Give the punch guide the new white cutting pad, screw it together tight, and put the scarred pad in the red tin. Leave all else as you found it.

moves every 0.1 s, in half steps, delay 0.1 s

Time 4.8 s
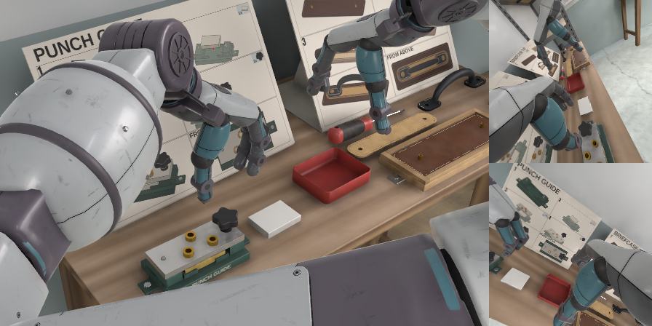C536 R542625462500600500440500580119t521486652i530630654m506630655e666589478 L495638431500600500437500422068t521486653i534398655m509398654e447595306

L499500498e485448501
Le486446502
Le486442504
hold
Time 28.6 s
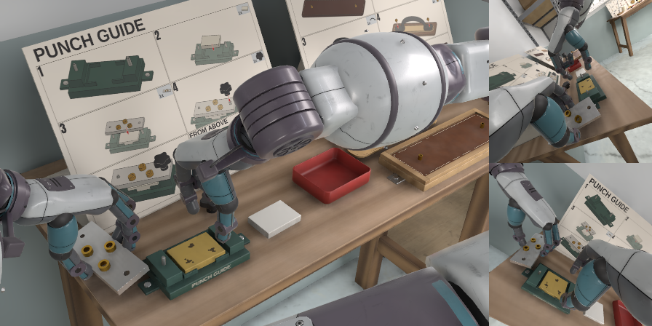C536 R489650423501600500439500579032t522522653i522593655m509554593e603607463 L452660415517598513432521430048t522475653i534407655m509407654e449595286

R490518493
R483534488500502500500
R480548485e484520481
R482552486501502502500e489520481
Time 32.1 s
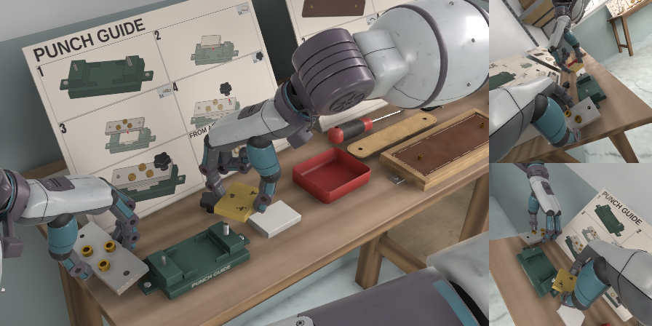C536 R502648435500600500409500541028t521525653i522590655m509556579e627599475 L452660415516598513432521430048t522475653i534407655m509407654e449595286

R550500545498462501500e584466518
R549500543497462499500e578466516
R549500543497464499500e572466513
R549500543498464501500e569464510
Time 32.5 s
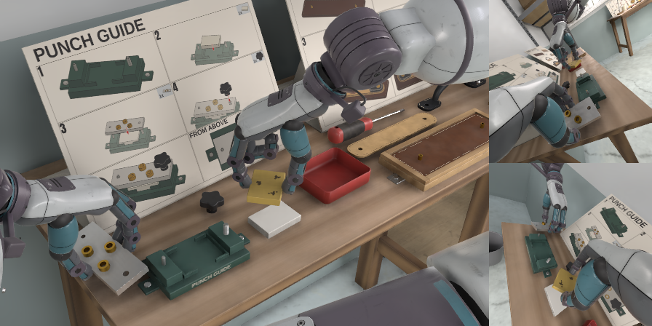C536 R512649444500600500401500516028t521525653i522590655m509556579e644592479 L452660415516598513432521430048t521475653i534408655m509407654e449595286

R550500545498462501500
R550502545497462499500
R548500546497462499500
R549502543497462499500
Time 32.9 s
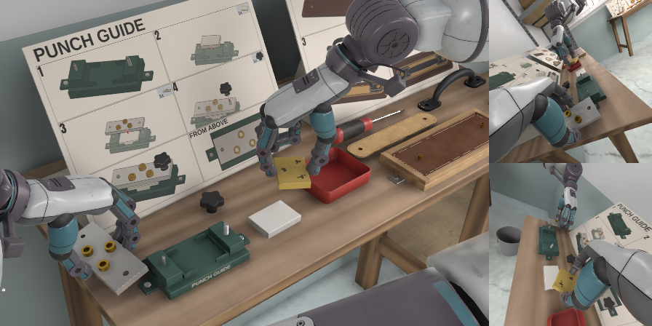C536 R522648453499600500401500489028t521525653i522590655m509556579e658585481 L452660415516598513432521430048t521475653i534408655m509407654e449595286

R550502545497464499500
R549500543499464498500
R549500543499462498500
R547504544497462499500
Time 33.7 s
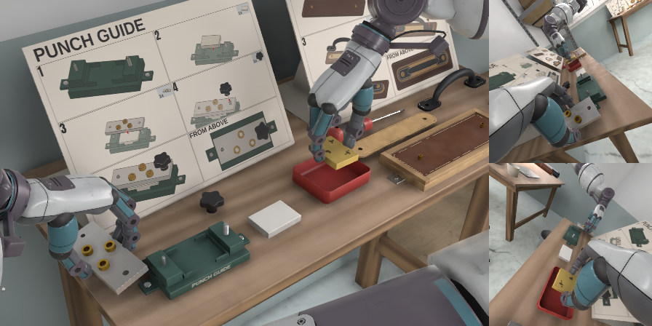C536 R540651470499600500419499441028t521525653i522590655m509556579e670582479 L452660415516598513432521430048t521475653i534408655m509407654e449595286

hold
hold
Rt502513498i501488498
R500502500 Lt504470493m499513497
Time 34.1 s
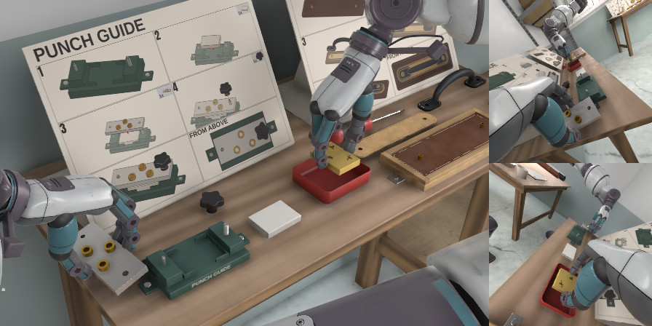C536 R540653470500600500421499438028t521525653i522590655m509556579e669584479 L452660415516598513432521430048t521475653i534408655m509407654e449595286

R496516500
R493530499501500497500
R495536498
R499532498
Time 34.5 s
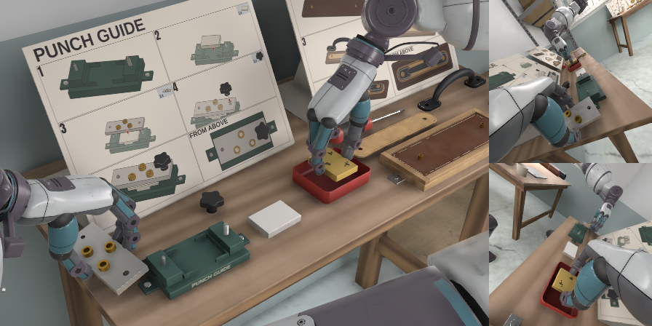C536 R539658470501600500421500438028t522525653i522590655m509556579e668585479 L452660415516598513432521430048t522476653i534408655m509407655e449595286

R502528499
R500522500e497506499
R500514500e498500501
hold
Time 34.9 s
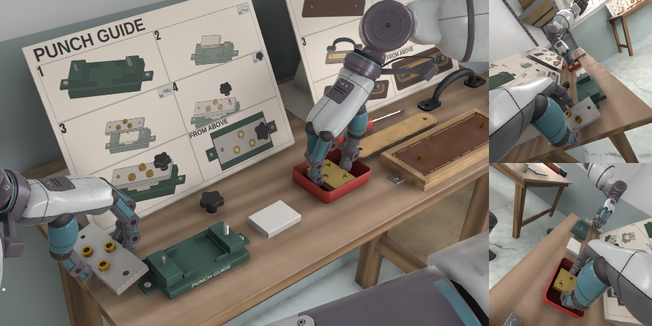C536 R539663470501600500421501438028t522525653i522590655m509556579e667588479 L452660415516598513432521430048t522476653i534408655m509407655e449595286

hold
Rt501507499i501494499
R500500500t500499500i500499500
Ri500501500
hold
Rt500500499i500502500
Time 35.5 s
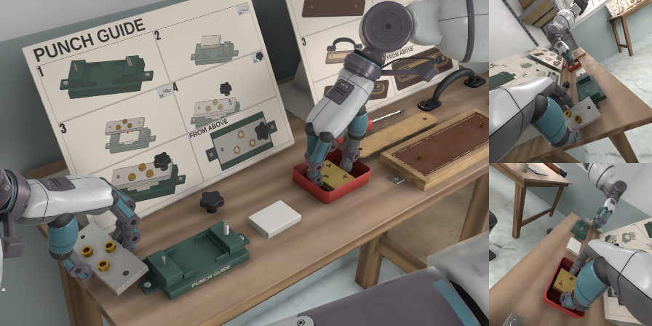C536 R539663470501600500421500438031t522522654i522590655m509556579e667588479 L452660415516598513432521430048t522476653i534408655m509407655e449595286

Rt500499500
R500496500t500497500i499503500
R500488500i499503500
R500478500t500499500i499503500
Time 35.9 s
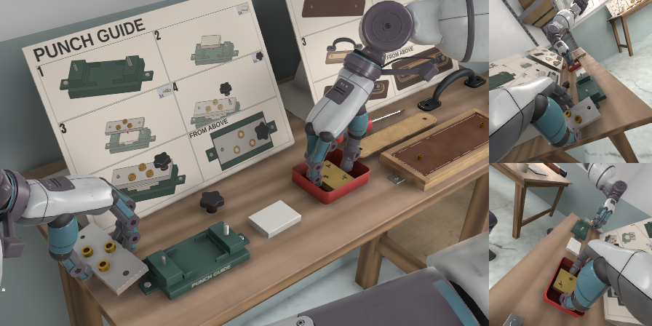C536 R539663470501600500421501438033t522521653i522593655m509556579e666587479 L452660415516598513432521430048t522476653i534408655m509407655e449595286

R500468500t500501500i500501500m500499505
R500460500m500498509
R500458500t499501500m500498509
R500472500t499501500m500500507
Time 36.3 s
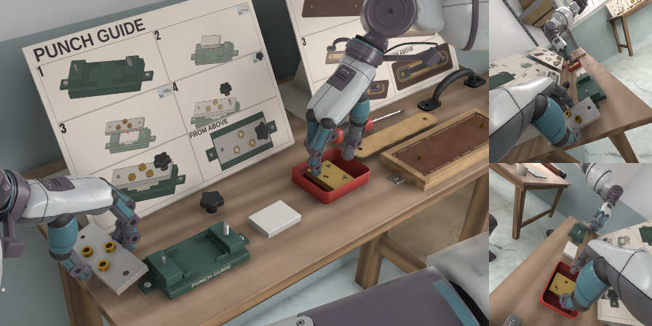C536 R539656470501600500421501438033t522521653i521594655m509554586e667585479 L452660415516598513432521430048t522476653i534408655m509407655e449595286

Rm500501505
Rm500501504
hold
R499500498500504500500t500499500i500501500
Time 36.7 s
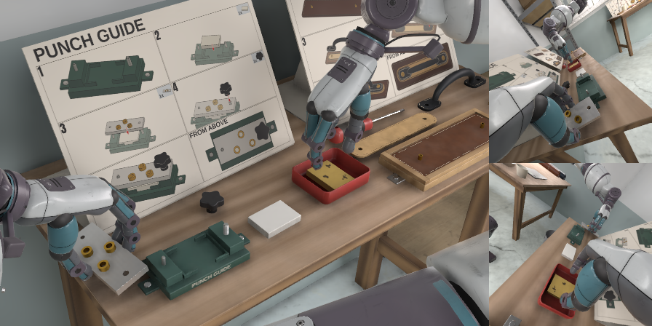C536 R539653470501600500421501438033t521522653i521594655m509555592e667584479 L452660415516598513432521430048t522476653i534408655m509407655e449595286

R491500491500516500500t500495500i500505500e507490501
R483500482501530502500
R477498475501538502500
R478502473500538500500
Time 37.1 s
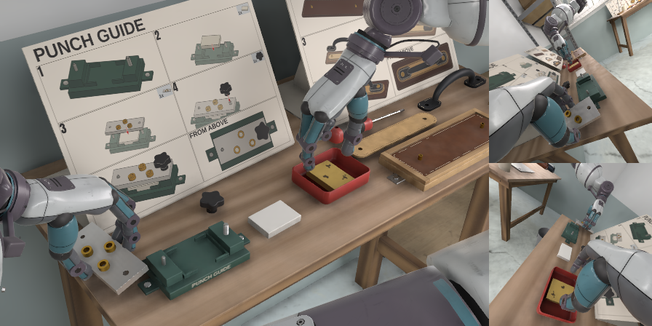C536 R537653467501600500413501451039t521518653i521599655m509555593e668583480 L452660415516598513432521430048t522476653i534408655m509407655e449595286

R477500473501538502500
R477502473501540502500
R477500473501540502500
R477500473501538502500
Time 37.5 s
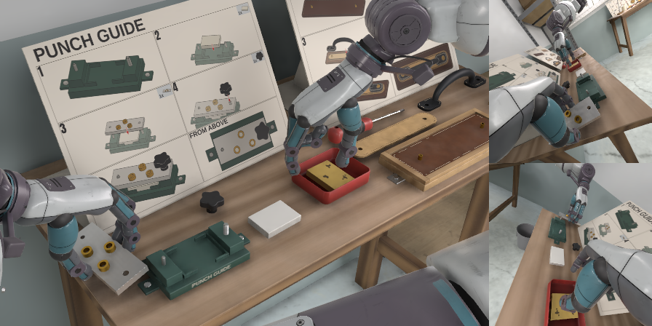C536 R532654462501600500403501477040t521517653i521599655m509555593e668583480 L452660415516598513432521430048t522476653i534408655m509407655e449595286

R477500473501538502500e487512500
R477500475501538502500e482516500
R477500475503538501500e477524498
R477500473503538501500e473532495
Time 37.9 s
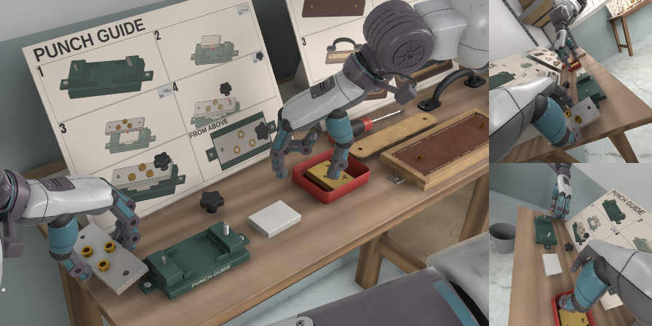C536 R527654457500600499400500505040t521517653i521599655m509555593e665585480 L452660415516598513432521430048t522476653i534408655m509407655e449595286

R477500473503540501500e466532494
R477502473503540501500
R477502473501538502500
R477502473500538500500
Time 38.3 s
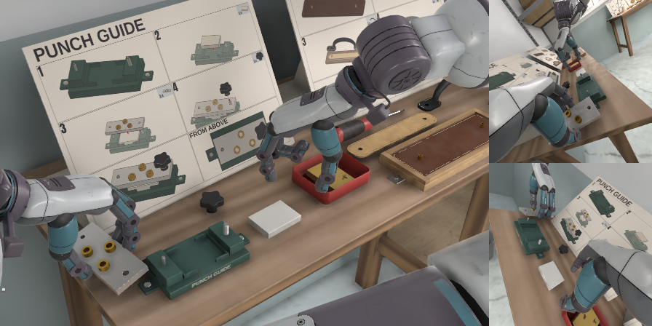C536 R522654451500600500406500533040t521517653i521599655m509555593e658592478 L452660415516598513432521430048t522476653i534408655m509407655e449595286

R477502475502538499500
R477502473502538499500e440530490
R479506474502538499500e437530488
R480512476502538499500e438534485
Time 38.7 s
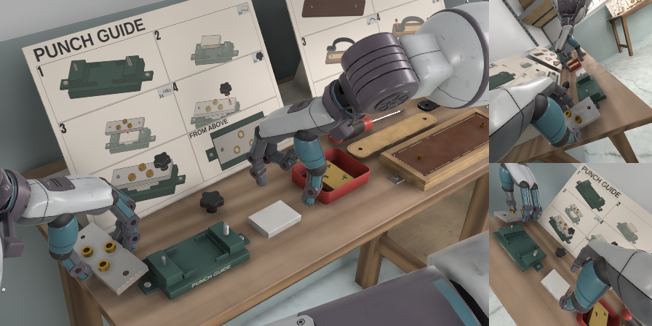C536 R517654446499600499419500558040t521517653i521599655m509555593e648599476 L452660415516598513432521430048t522476653i534408655m509407655e449595286

R485520483502538499500e445536482
R492526488502534499500e456532481
R497518495502520499500
R499508498
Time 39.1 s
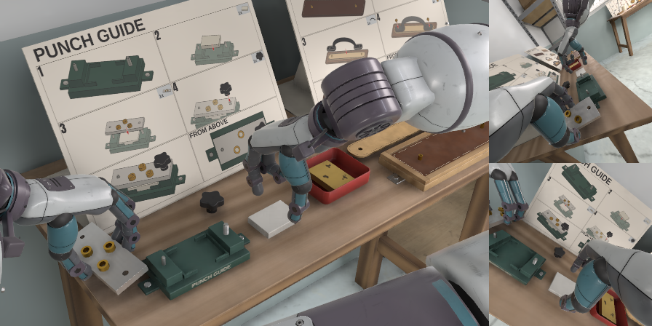C536 R515658443499600499436500577040t521517653i521599655m509555593e638606473 L452660415516598513432521430048t522476653i534408655m509407655e449595286

hold
hold
R500518500501500497500t500503500i500498500
R500534500
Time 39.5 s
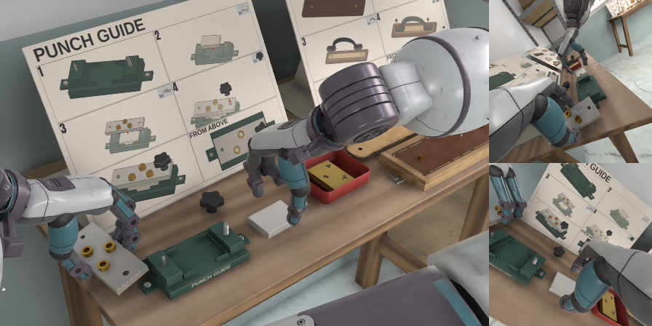C536 R514659443499600500437500577040t521517653i521599655m509555593e637607472 L452660415516598513432521430048t522476653i534408655m509407655e449595286

R500538500t500507500i500494500m500500499
R500528500t500501500i500498500m500500501
R500514500500500500500t500504500i500496500m500500499
R502510499t500498500i500501500m500500501
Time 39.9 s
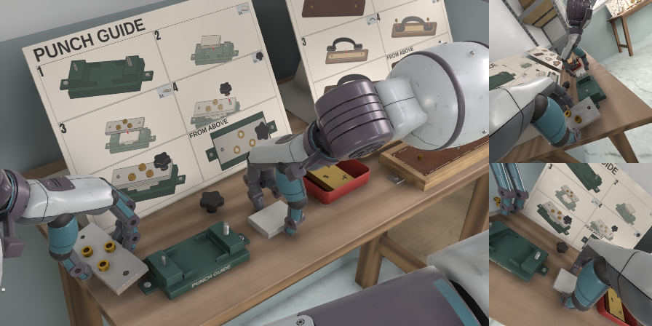C536 R514665443500600500437500578033t521522653i521595655m509555593e637610471 L452660415516598513432521430048t522476653i534408655m509407655e449595286

hold
Rt500497500
Rt500501500i500498500
R502506499t500504500i501495500
R502504499
Rt500504500
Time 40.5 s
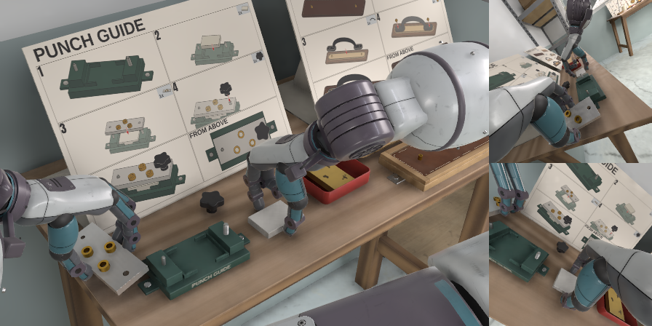C536 R514665443500600500437500578031t521523653i521595655m509555593e637610471 L452660414516598513432521430048t522476653i534408655m509407655e449595286

Rt500504500i501495500
Rt500504500i500495500
Rt500501500i500498500
R502504499t500505499i500494499m500500498
Rt501509498i502489498m500499496
Rt501511498i502488498
R500498500t501512498i502487498m500500496
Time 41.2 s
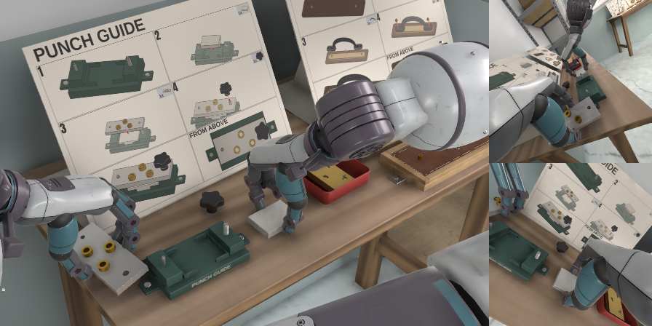C536 R514665443500600500437500578027t522526653i522592655m509554590e637610471 L452660415516598513432521430048t522476653i534408655m509407655e449595286

R500492500m500500496
R500484500i501488498m500500496e496488506
R500474500m500500496e495482509
R500458500502500499500e491478509
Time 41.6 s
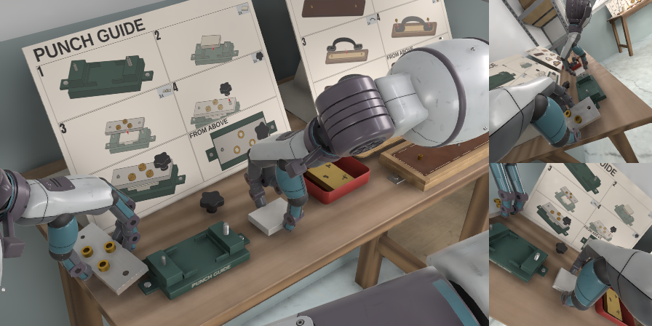C536 R515663443500600500437500578026t522526653i522591654m509554586e637609471 L452660415516598513432521430048t522476653i534408655m509407655e449595286

R496442495504502498500m500500496e482478508
R477438480506502499500e453482504
R454448462508502498500m500500496e422488494
R432470446508502498500e398498481
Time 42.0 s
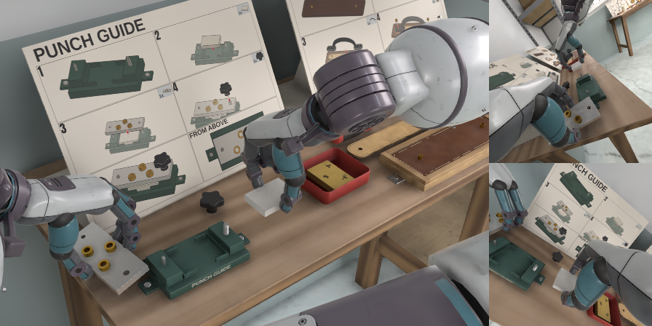C536 R512651441500600504438498578026t522526653i522591654m509554581e632605473 L452660415516598513432521430048t522476653i534408655m509407655e449595286

R419488436509502500500m500501498e388504469
R418500433509502500500e386510460
R418502434509502500500e389508457 Lt504469492i498516497
R428514441509502500500e404510455
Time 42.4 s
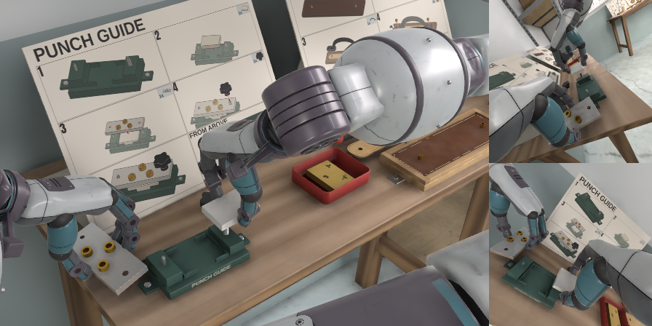C536 R495649428501600509439493579027t522526653i522591654m509555579e610605467 L452660415516598513432521430048t522476653i534408655m509407655e449595286

R439526451509502500500e424514456
R464536470e459516469
R488538488503502501500e488516484
R500524500
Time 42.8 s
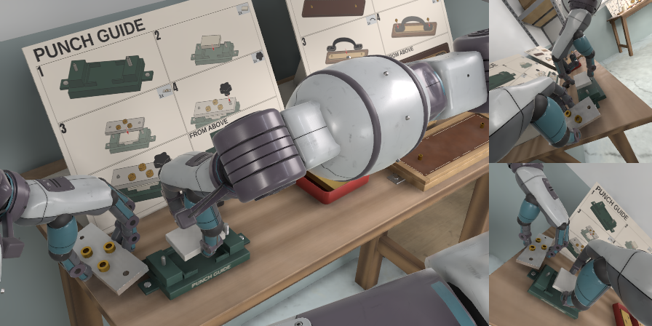C536 R485655419502599514440490579027t522526653i522591654m509555579e594608458 L452660414516598513432521430048t522476653i534407655m509407655e449595286

R503508501501500502500
hold
hold
R501506497
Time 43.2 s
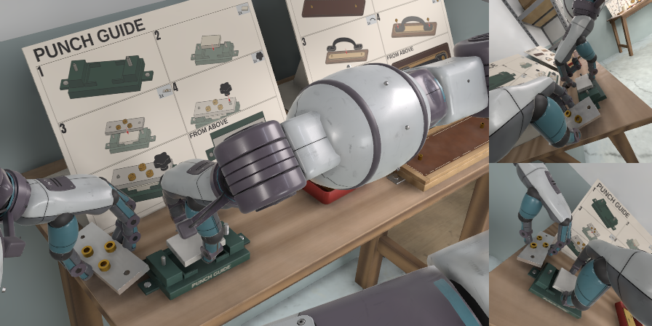C536 R485657420501599515441489580027t522526653i522591654m509555579e594609458 L452660415516598513432521430048t522476653i534407655m509407655e449595286

R500512496499498498500
R498512492
R499506487497500499500
R500506491
